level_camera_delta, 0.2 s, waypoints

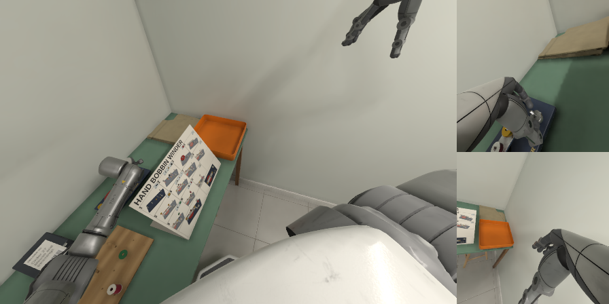R 373 121 476, 0 100 0, -45 0 90, 104, tips 9 -10 133, 25 112 135, 7 113 135, -11 113 131. L -478 690 451, 9 99 6, 58 0 -82, 15, tips 16 -29 122, 18 -73 123, 7 -47 80, -10 -43 71. Base. Camera 736, 0 76 65, 100 0 0

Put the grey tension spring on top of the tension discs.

R500500500 L500478497500499500500t500500500i500500500m500500500r500500499 B500500500
